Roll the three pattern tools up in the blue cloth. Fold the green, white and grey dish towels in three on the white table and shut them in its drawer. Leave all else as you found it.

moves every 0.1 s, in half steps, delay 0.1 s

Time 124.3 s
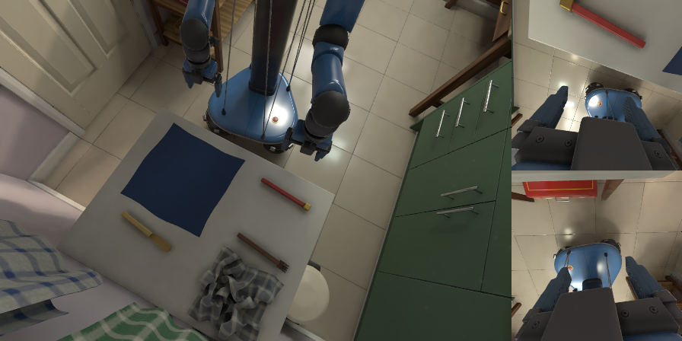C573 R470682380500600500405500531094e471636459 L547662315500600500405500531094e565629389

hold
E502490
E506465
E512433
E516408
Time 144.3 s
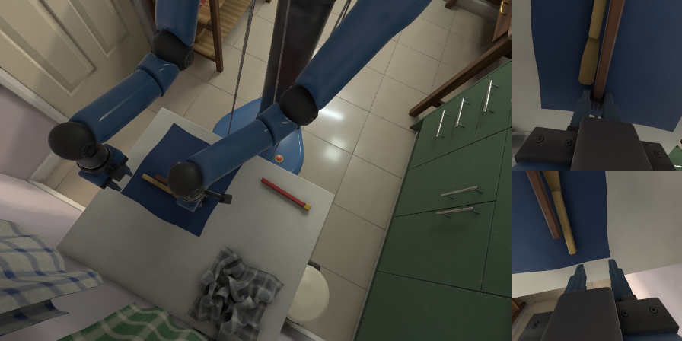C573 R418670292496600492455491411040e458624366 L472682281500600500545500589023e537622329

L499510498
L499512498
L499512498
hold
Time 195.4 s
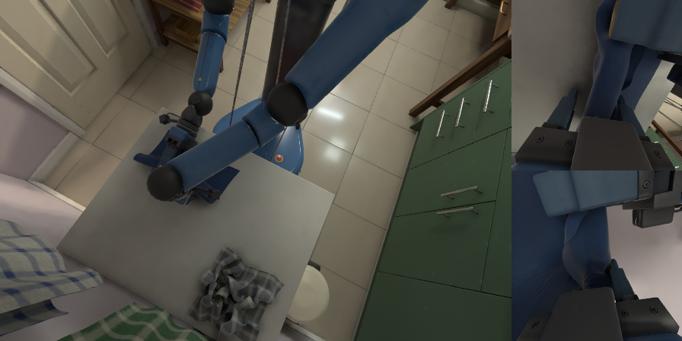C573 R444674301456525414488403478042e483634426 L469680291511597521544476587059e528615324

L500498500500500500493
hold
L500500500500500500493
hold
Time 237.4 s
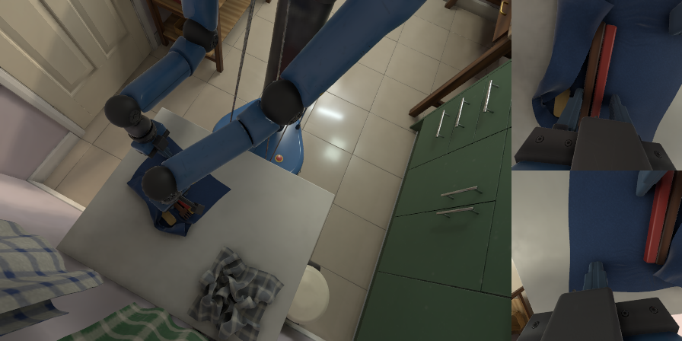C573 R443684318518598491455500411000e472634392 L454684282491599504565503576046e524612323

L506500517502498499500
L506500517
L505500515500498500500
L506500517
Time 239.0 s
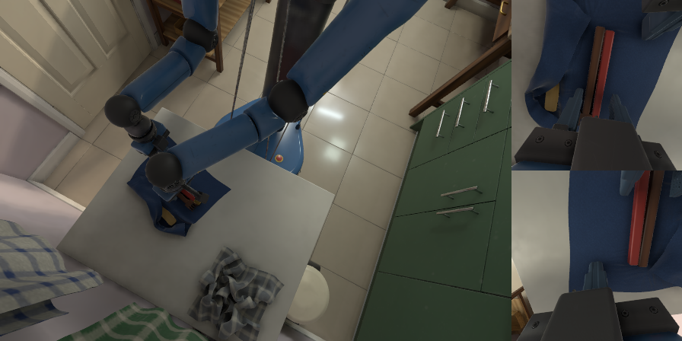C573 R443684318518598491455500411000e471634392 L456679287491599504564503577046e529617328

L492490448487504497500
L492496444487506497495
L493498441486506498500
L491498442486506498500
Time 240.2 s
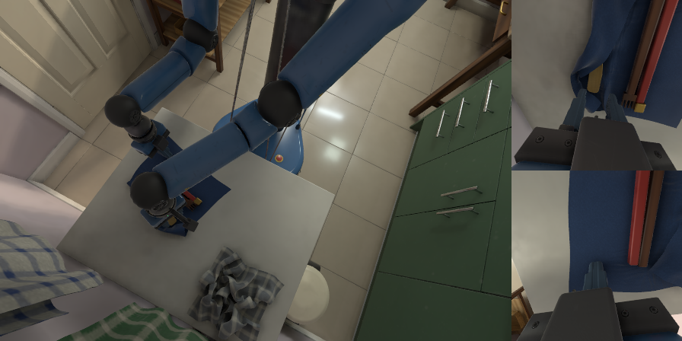C573 R443684318518598491455500411000e472634392 L453676267494599488570513570033e522608319

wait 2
L497504499
L495508498502500499500
L492514497504500498500
L491518496504500498500
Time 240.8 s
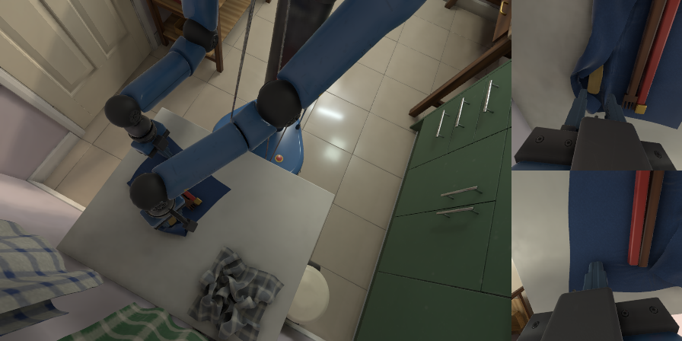C573 R443684318518598491455500411000e472634392 L453677267494599489570512570033e521606319

L494518496
L496518497502500499500
L497520499
L497516499
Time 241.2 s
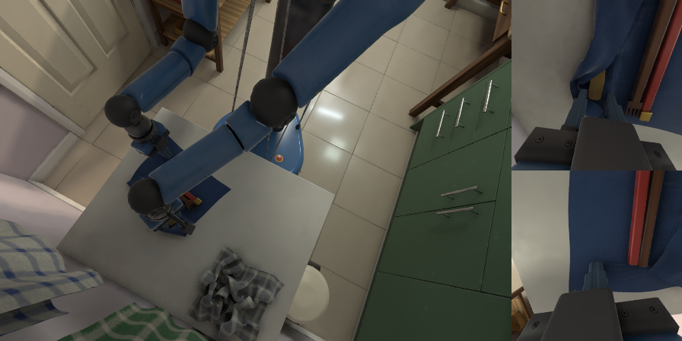C573 R443684318518598491455500411000e472634392 L452681266495599491570510571033e517601316

L500514500
L499510498
hold
hold
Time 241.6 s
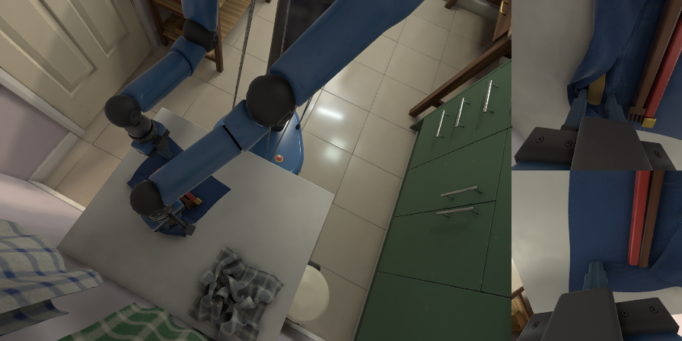C573 R443684318518598491455500411000e472634392 L451684266495599491570510571033e515597314

hold
L500504500500500500490
L500504500500500500490
L500502500500500500490
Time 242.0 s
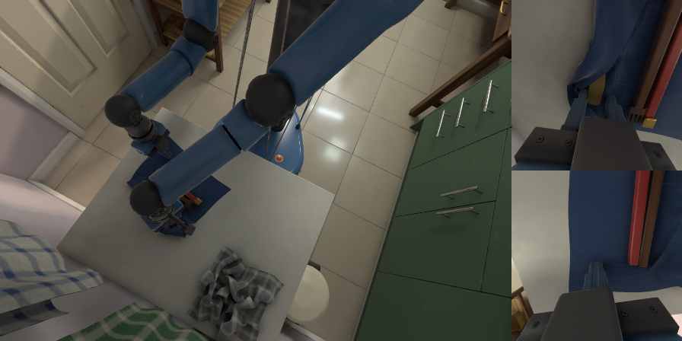C573 R443684318518598491455500411000e472634392 L451684266495599491570510571033e515597314

hold
L500504500500500500475
hold
hold
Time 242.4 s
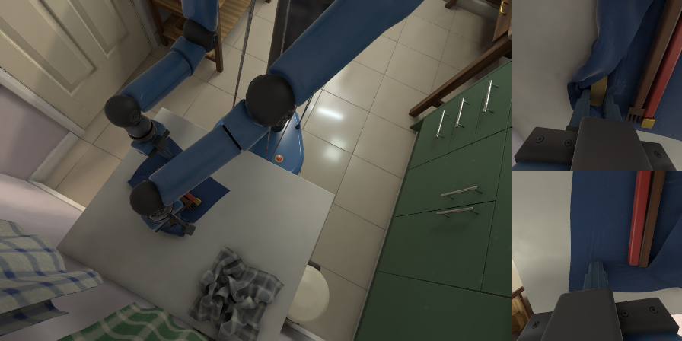C573 R443684318518598491455500411000e472634392 L451684266495599491570510571025e515597314

hold
hold
hold
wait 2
L504498498
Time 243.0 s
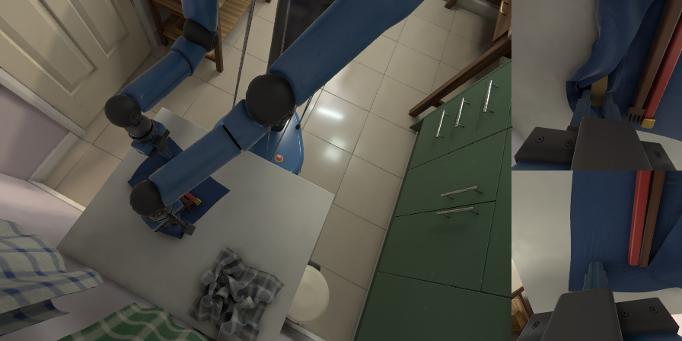C573 R443684318518598491455500411000e472634392 L451684266495599491570510571023e515597314

L504494496498498501500
L505486493496496502500
L505480493495496503500
L507478492495494503500
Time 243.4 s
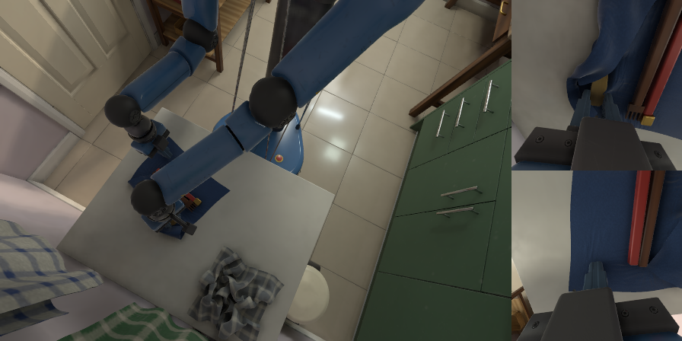C573 R443684318518598491455500411000e472634392 L452683265495599489569512571023e518601316

L506478490497492504500
L504480489499490503500
L504480489497490504500
R501504502 L503482492496492502500
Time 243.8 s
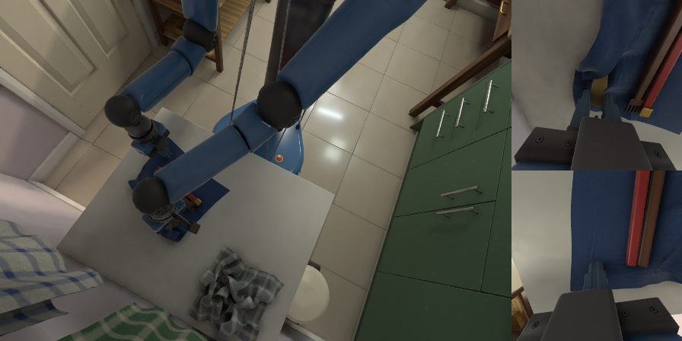C573 R443684318518598491455500411000e471634392 L453678263493599486565515575023e521606318

R501506502 L501488493498494501500
hold
hold
hold
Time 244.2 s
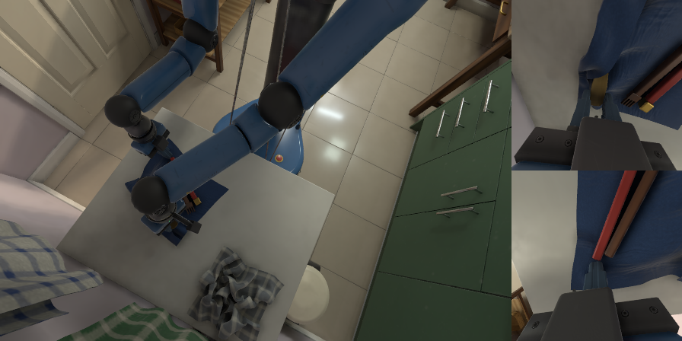C573 R443684317518598491455500411000e472634392 L454675262493599485562517577023e522607318

hold
hold
hold
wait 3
L502504499
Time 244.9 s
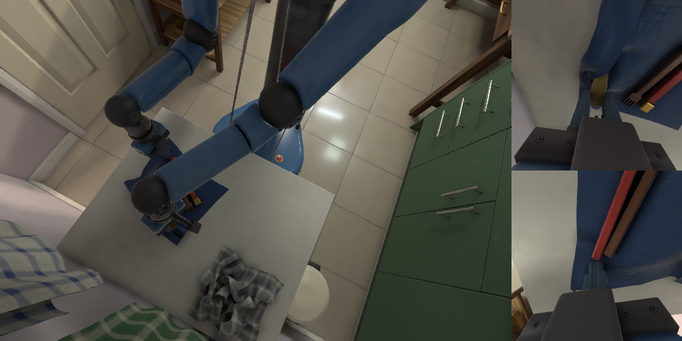C573 R443684317518598491455500411000e472634392 L454675262493599484562517577023e522607318

L502510499
L503518501503500501500
L504522500504502500500
L505524502
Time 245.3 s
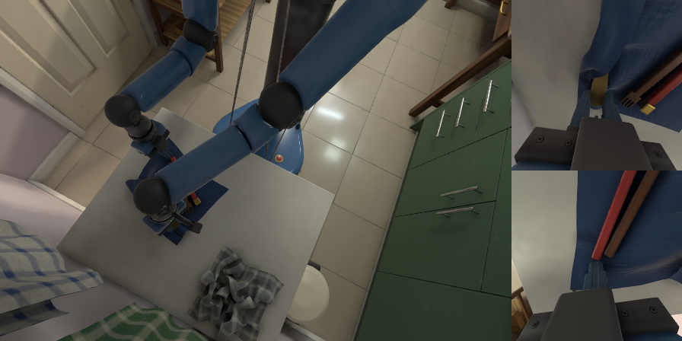C573 R443684317518598491455500411000e472634392 L454677262492599485562516577023e522607318

L505522502502502499500
L504520503502502499500
L503514501
hold
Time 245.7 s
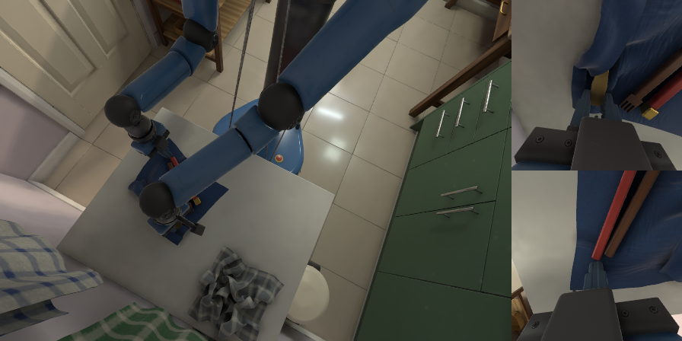C573 R443684318518598491455500411000e472634392 L455682262493599487563515576023e522606317

hold
hold
hold
R499496503
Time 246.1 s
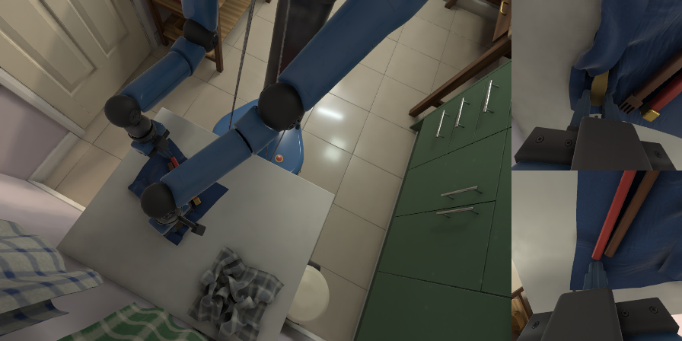C573 R443684318518598491455500411000e472634392 L456683263493599487563514576023e522606317

R496486502
R491472496499504498500
R483466488501506497500
R470476472502508499500
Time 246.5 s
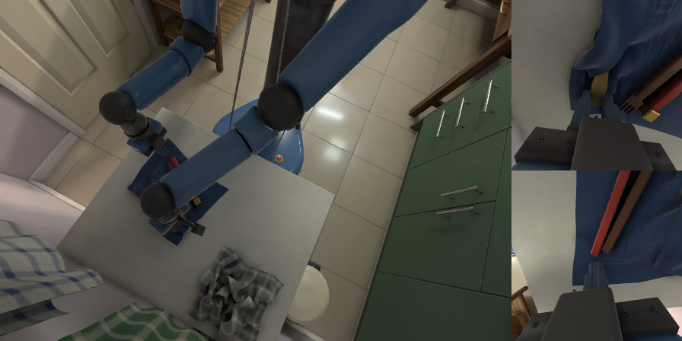C573 R441680317519598490453500412000e471634391 L456683263493599487563514576023e522606317

R460492457504512498500
R455498451504516498500
R455500451502516499500
R460504457503512501500
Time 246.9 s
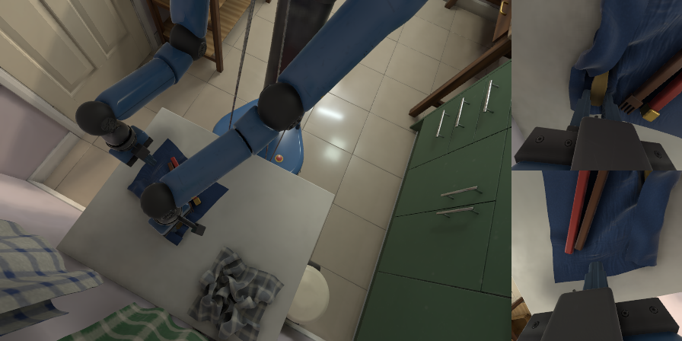C573 R432678308519598491445503417000e464631382 L456683263493599487563514576023e522606317

R470510468504510504500
R482518482504506507500
R494524492502502508500
R499520498501500506500
